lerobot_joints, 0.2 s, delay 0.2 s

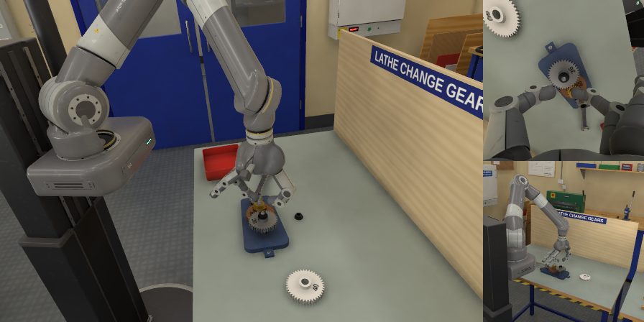R joints -52 44 -62 127 45 54 136, 475 1 112, -1 0 -100, -94 33 1, 24, tips 0 -25 158, 30 124 157, 0 23 160, -30 125 157. Torso joints 859. Base. Camera 544 -642 619, -15 85 -51, 99 12 -9
{"j1.pos": -52.4, "j2.pos": 44.3, "j3.pos": -61.5, "j4.pos": 127.4, "j5.pos": 44.7, "j6.pos": 53.6, "j7.pos": 135.5, "grip.pos": 16, "thumb_x.pos": 0.0, "thumb_y.pos": -25.1, "thumb_z.pos": 158.1, "index_x.pos": 30.3, "index_y.pos": 124.4, "index_z.pos": 156.8, "middle_x.pos": 0.0, "middle_y.pos": 22.6, "middle_z.pos": 159.8, "ring_x.pos": -30.3, "ring_y.pos": 124.9, "ring_z.pos": 156.7, "t1.pos": 859.5, "forward.pos": 0.0, "left.pos": 0.0, "turn_left.pos": 0.0}

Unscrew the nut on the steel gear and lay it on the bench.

{"j1.pos": -51.3, "j2.pos": 49.5, "j3.pos": -60.1, "j4.pos": 128.1, "j5.pos": 53.0, "j6.pos": 53.6, "j7.pos": 143.4, "grip.pos": 16, "thumb_x.pos": 0.0, "thumb_y.pos": -24.9, "thumb_z.pos": 158.2, "index_x.pos": 30.3, "index_y.pos": 124.2, "index_z.pos": 156.9, "middle_x.pos": 0.0, "middle_y.pos": 22.7, "middle_z.pos": 159.8, "ring_x.pos": -30.3, "ring_y.pos": 124.6, "ring_z.pos": 157.0, "t1.pos": 859.5, "forward.pos": 0.0, "left.pos": 0.0, "turn_left.pos": 0.0}
